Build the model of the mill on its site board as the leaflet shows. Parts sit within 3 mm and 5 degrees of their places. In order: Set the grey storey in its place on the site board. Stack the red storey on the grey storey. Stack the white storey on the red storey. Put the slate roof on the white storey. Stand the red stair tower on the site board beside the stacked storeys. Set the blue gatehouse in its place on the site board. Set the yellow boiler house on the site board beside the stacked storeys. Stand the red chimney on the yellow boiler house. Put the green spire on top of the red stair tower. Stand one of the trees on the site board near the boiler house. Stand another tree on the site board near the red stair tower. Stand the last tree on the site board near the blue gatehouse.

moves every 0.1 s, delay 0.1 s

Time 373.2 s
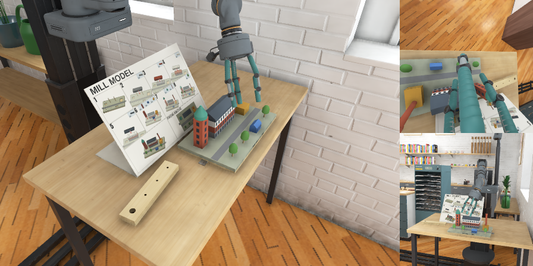C538 R536618445525585454514450415068e481512496

R499509497505496491500e493500493
R501507499504497492500e493504499
R499507497505497492500
R496510495507497492500
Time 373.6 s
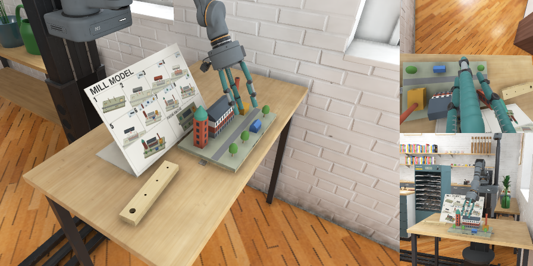C538 R536622444538585463512456411058e478514495

R494512493508497491500
R495513492509496491500
R498514492510496492500
R502514493508497494500
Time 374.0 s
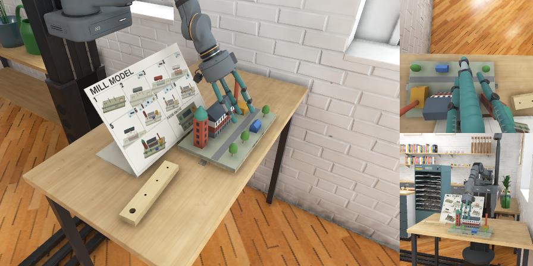C538 R534627441551583477512467407058e471523489

R504514494505498496500
R503509498503499498500
hold
hold
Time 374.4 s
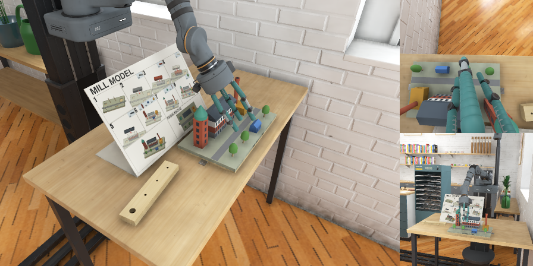C538 R535631440554582483513471405058e471527484

R500500499
hold
hold
hold
R502508499500500500496
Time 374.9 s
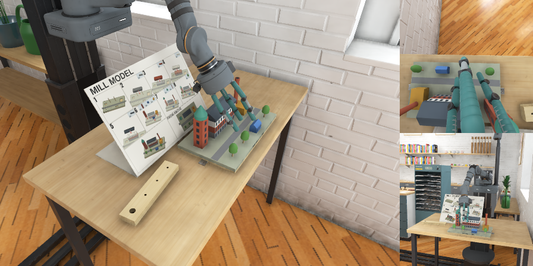C538 R535631440554582482513471405058e471527484

R505517498500500500489
R508522497
R511521496500500500492
R509516497
